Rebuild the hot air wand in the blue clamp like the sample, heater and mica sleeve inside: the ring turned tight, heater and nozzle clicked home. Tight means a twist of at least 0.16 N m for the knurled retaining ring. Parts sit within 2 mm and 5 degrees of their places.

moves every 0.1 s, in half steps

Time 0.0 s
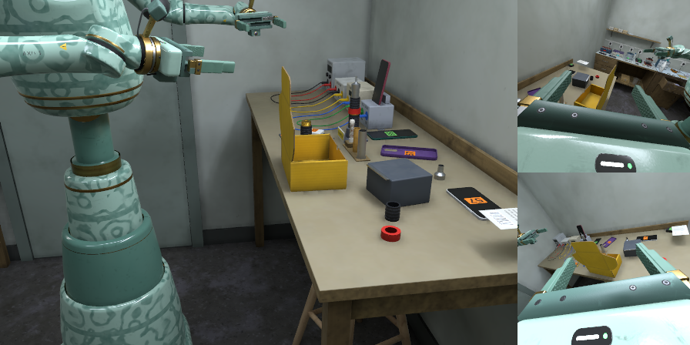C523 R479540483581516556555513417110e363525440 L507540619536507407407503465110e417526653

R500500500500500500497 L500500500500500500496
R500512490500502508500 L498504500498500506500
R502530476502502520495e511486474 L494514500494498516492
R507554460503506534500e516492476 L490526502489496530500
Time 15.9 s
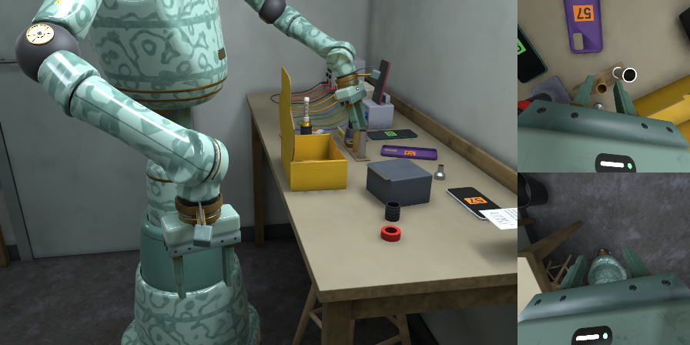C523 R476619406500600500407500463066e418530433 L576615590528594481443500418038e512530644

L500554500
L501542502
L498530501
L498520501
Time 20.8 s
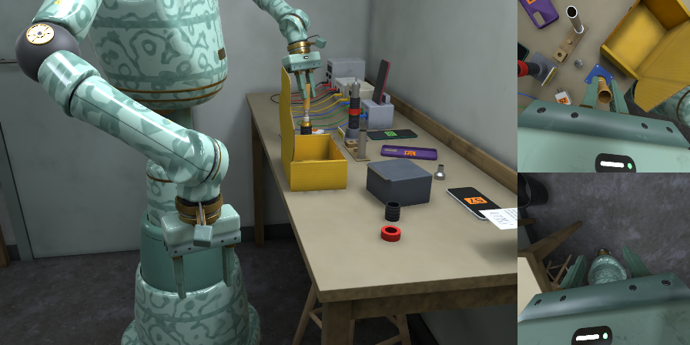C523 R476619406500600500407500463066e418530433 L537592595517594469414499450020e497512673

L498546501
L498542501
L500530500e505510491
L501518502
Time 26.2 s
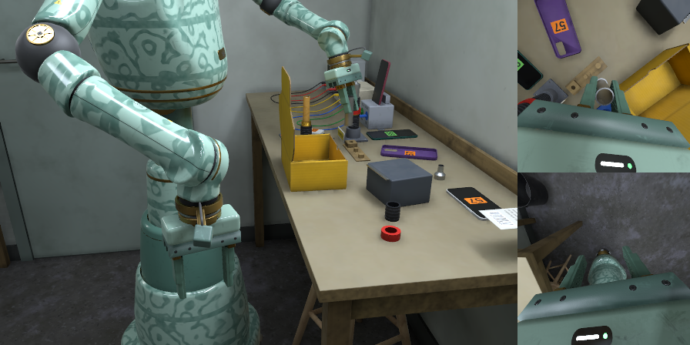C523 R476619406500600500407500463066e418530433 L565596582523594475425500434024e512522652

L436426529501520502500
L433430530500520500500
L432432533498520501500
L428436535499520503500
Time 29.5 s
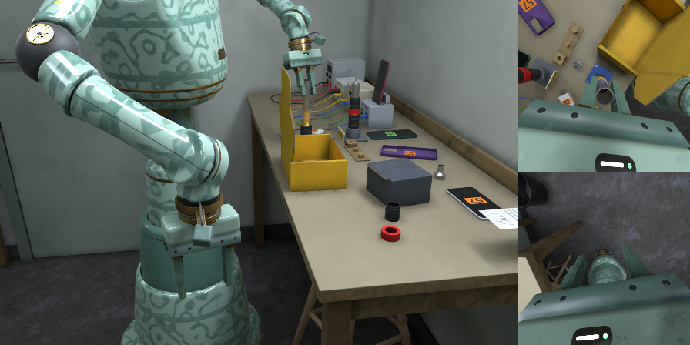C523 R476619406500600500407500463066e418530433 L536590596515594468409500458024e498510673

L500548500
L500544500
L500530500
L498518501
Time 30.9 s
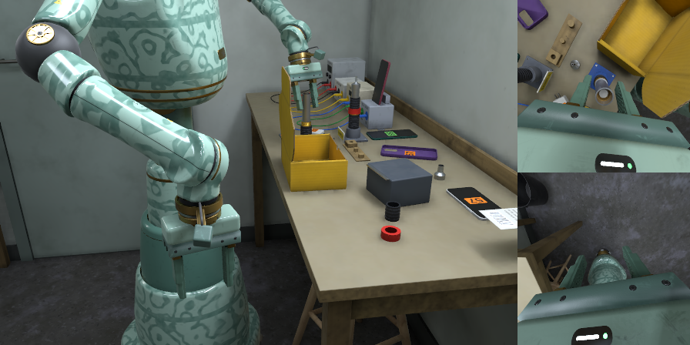C523 R476619406500600500407500463066e418530433 L536598595515594469409500458044e498514670

L501446502500498500500
L503426501501496502500
L526436504504488505503
L561470510508476507500
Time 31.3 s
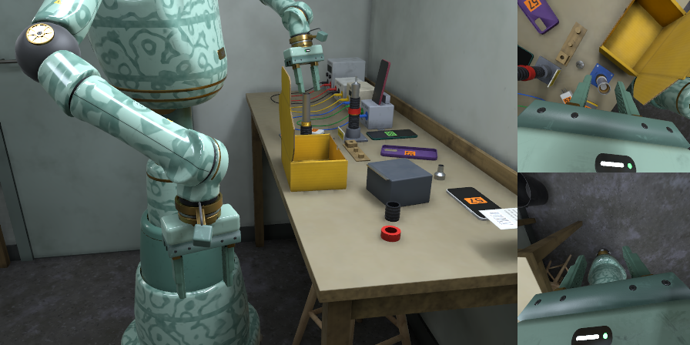C523 R476619406500600500407500463066e418530433 L537586596515594470411500455044e499509673

L583508513511470510504
L585540512512468512500
L565566512511466510500
L537584510513466509500
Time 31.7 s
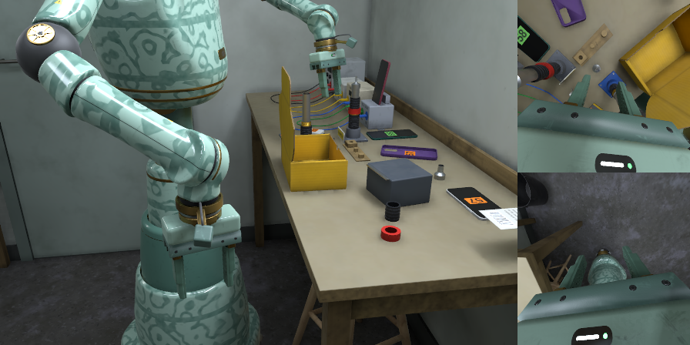C523 R476619406500600500407500463066e418530433 L556592599512598482426497433048e507515663

L514596507513468509504
L502602505513468509500
L495594504512470508500
L495572504509476505500
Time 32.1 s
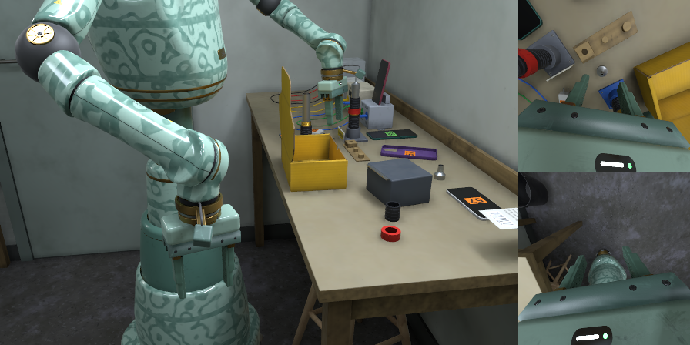C523 R476619406500600500407500463066e418530433 L558613600507600493444498417052e510526651

L497546503505486502500
L496520502503494501500
L497506499
hold
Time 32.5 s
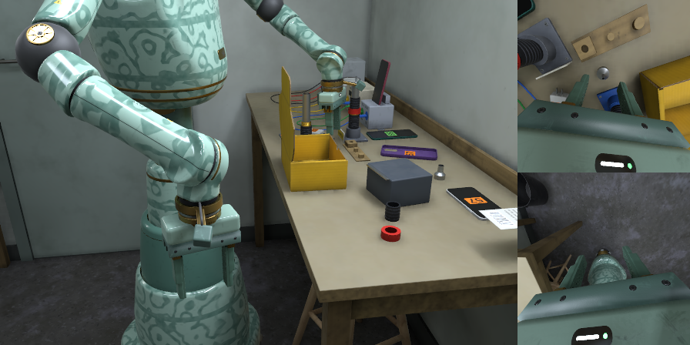C523 R476619406500600500407500463066e418530433 L557620600506600496450500413052e510529647

hold
L501498502
hold
L500510500
L500530500
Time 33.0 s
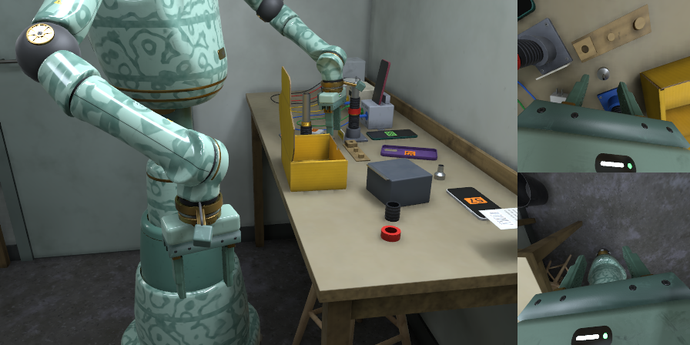C523 R476619406500600500407500463066e418530433 L557620600506600496450500413052e510529647

L500544500
L500548500
L500540500
L500524500
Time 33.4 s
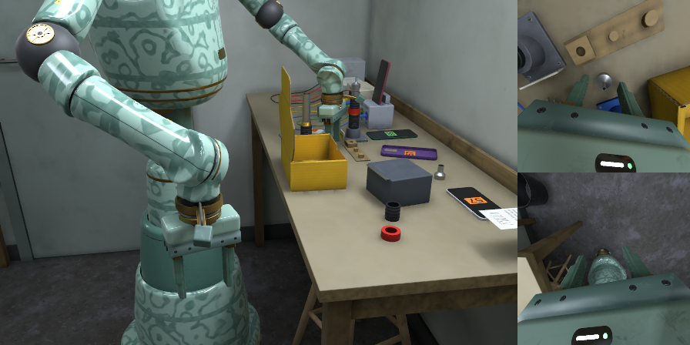C523 R476619406500600500407500463066e418530433 L558629600506600496450500413052e509534641

L498514501
L498512501
L500510500
hold
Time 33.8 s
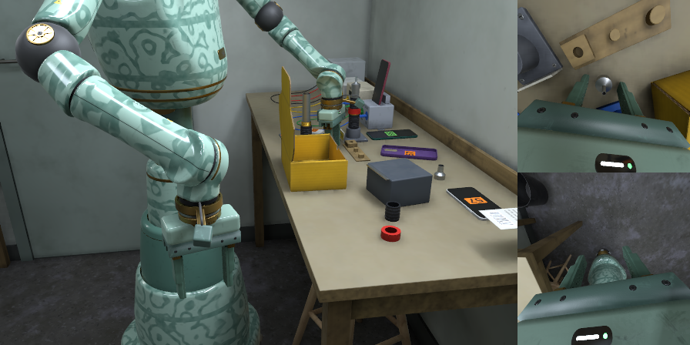C523 R476619406500600500407500463066e418530433 L558633600506600496450500413052e509535639

L500502500
L500500500500500500460
L500498500500500500460
L500498500500500500460
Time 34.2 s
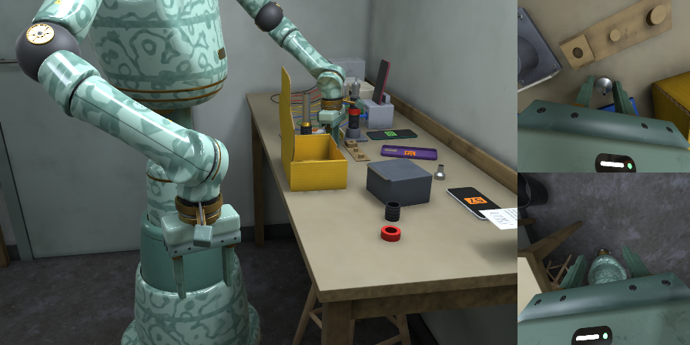C523 R476619406500600500407500463066e418530433 L558633600506600496450500413028e509535639

L498500501500500500490
L498498501500500500490
L500482500500500500490
L500464500
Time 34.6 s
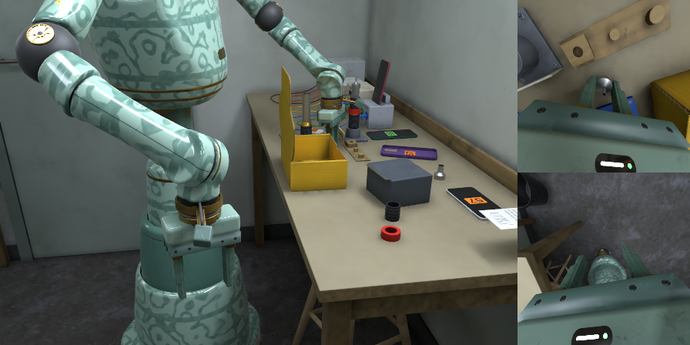C523 R476619406500600500407500463066e418530433 L558632600506600496450500413027e509535640

L500442500
L500424500
L500416500
L500420500
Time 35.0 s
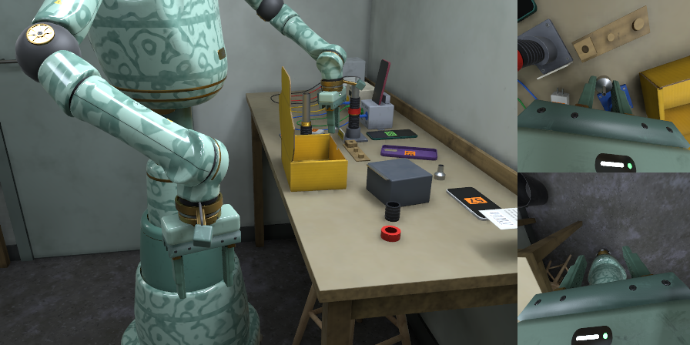C523 R476619406500600500407500463066e418530433 L557617600507600496450500413027e510527649

L500434500
L500452500
L500474500
L502490499
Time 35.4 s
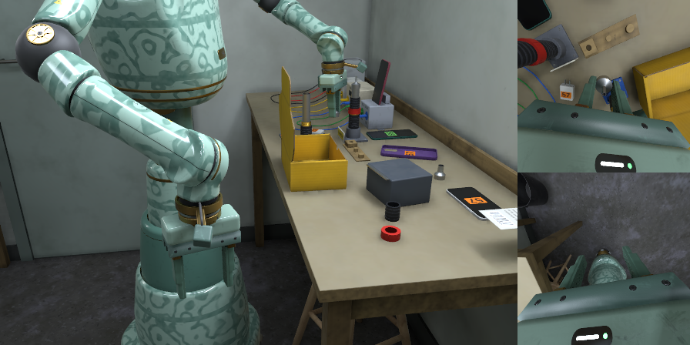C523 R476619406500600500407500463066e418530433 L557606600506600496450500413027e511522653

hold
L500498500
hold
hold
hold
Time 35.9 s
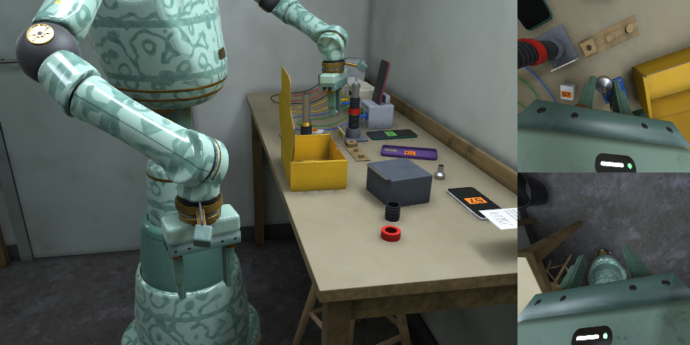C523 R476619406500600500407500463066e418530433 L558605600506600496450500413027e511522653

B500500506
B500500517
B500499529
B500499539
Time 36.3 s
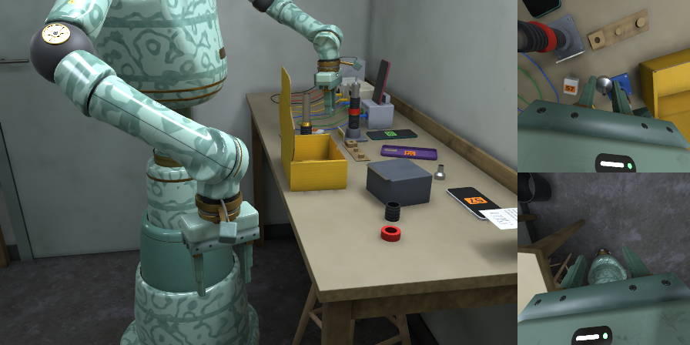C523 R483619407500600500409500458066e424530432 L555605605506600497454500411027e506522656

B500499549
B501499558
B501499565
B500499570
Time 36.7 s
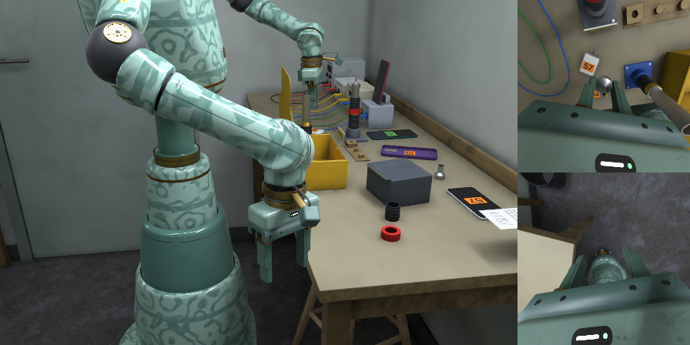C523 R508619416500600500418500443066e445530431 L545605624507600498470500405027e488522666

B500499574
B500499576
B501499575
B501499573
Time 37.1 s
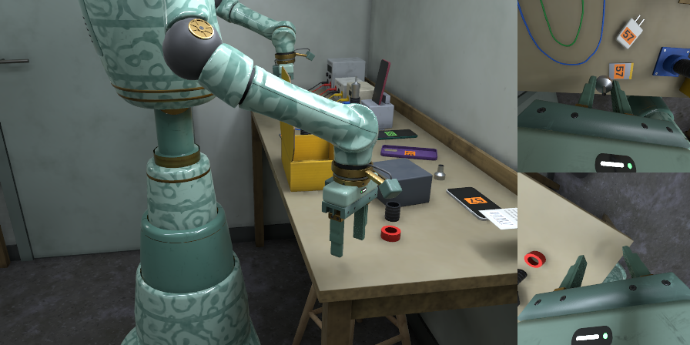C523 R541619437500600500435500424066e474530434 L523605648507600499496500400027e460522673

L500500500 B500499569
B500499564
B500499556
B500499547
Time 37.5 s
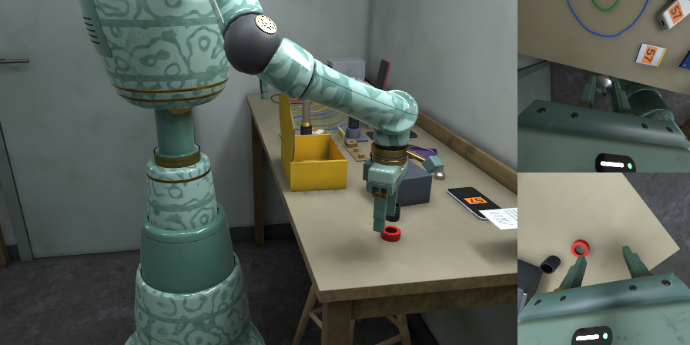C523 R560619457500600500451500413066e496530443 L503606661507600501515500401027e436522673

B500500537
B501500526
B500500514
hold
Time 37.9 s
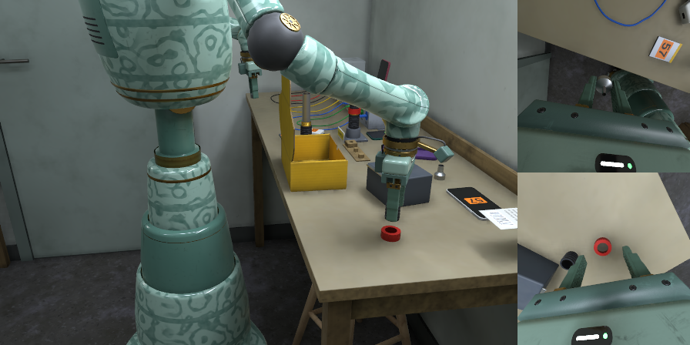C523 R567619466500600500457500410066e506530448 L496606665507600501521500402027e426522673

hold
hold
hold
hold
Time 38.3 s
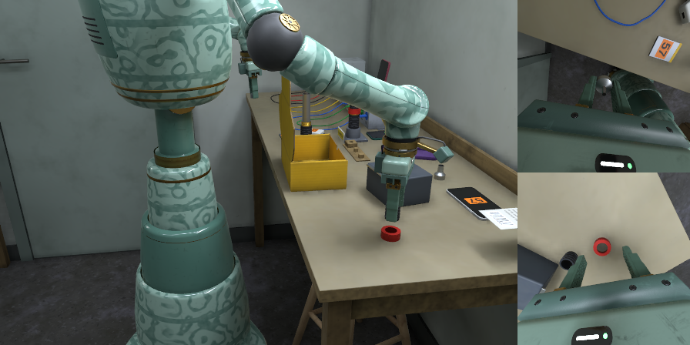C523 R567619465500600500457500410066e505530447 L496605664507600501521500402027e426522672

R496530505e509508511 L520508490
R493558508e512522527 L543518478
R496554505 L565528469
R499538502 L577532464
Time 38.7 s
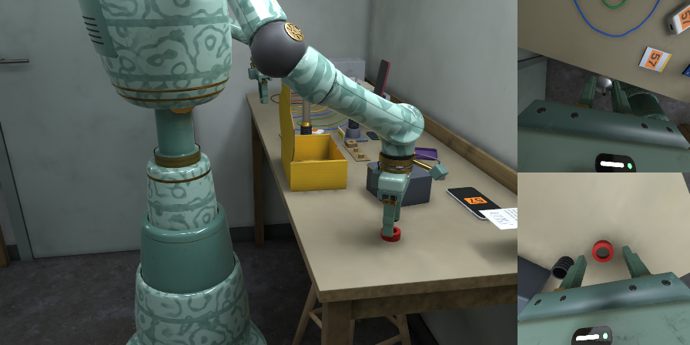C523 R566629467500600500457500410066e507533452 L507610659506600501521499402027e435525668

R500524500 L566528467
R498514499 L546520475
R498508499 L526510485
R500504500500500500466 L510502495
